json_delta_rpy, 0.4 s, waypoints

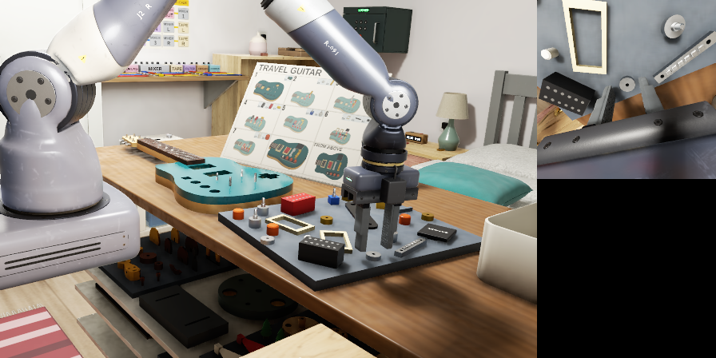R 458 -317 46, 0 1 -100, 95 -31 0, 38. Base. Camera -177 -809 354, 62 74 -26, 78 -63 4

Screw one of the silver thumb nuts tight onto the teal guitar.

{"arm": {"position": {"x": -0.1, "y": 0.6, "z": -15.1}, "rotation": {"roll": 0.0, "pitch": 0.0, "yaw": 0.5}}}
